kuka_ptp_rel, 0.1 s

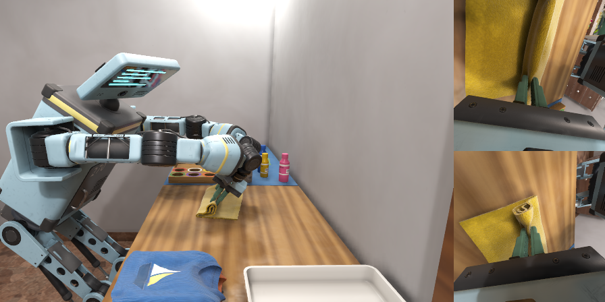R joints 128 8 -109 51 -48 99 -47, 547 -67 44, -55 13 -83, -83 1 55, 8. L joints 125 10 -102 52 126 -102 -46, 547 79 40, -55 -12 -82, -83 0 56, 9. Torso joints 303. Base. Camera 669 -1079 455, -8 97 -22, 100 9 2

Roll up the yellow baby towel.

R: PTP_REL {A1 -0.15, A2 -0.23, A3 0.01, A4 -0.53, A5 0.09, A6 0.32, A7 -0.18}
R: GRIP(4.0)
L: GRIP(4.4)
